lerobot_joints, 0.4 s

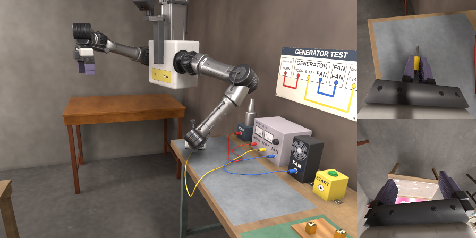R joints 105 -3 -89 61 -77 97 -115, 564 94 379, 0 0 -100, 0 100 0, 94. L joints 42 88 -95 107 123 -73 42, 165 431 22, -56 -59 -58, -72 69 0, 14. Torso joints 369. Base. Camera 922 1263 527, -58 -75 -31, -79 61 2
{"right_j1.pos": 104.8, "right_j2.pos": -2.8, "right_j3.pos": -88.9, "right_j4.pos": 61.2, "right_j5.pos": -77.1, "right_j6.pos": 97.4, "right_j7.pos": -115.1, "right_grip.pos": 100, "left_j1.pos": 42.4, "left_j2.pos": 88.1, "left_j3.pos": -94.5, "left_j4.pos": 106.9, "left_j5.pos": 123.4, "left_j6.pos": -72.9, "left_j7.pos": 42.2, "left_grip.pos": 14, "t1.pos": 369.3, "forward.pos": 0.0, "left.pos": 0.0, "turn_left.pos": 0.0}

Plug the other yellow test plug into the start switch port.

{"right_j1.pos": 104.8, "right_j2.pos": -2.9, "right_j3.pos": -88.9, "right_j4.pos": 61.0, "right_j5.pos": -77.1, "right_j6.pos": 97.4, "right_j7.pos": -115.1, "right_grip.pos": 100, "left_j1.pos": 43.4, "left_j2.pos": 90.5, "left_j3.pos": -92.8, "left_j4.pos": 105.0, "left_j5.pos": 121.8, "left_j6.pos": -79.6, "left_j7.pos": 40.1, "left_grip.pos": 0, "t1.pos": 369.2, "forward.pos": 0.0, "left.pos": 0.0, "turn_left.pos": 0.0}
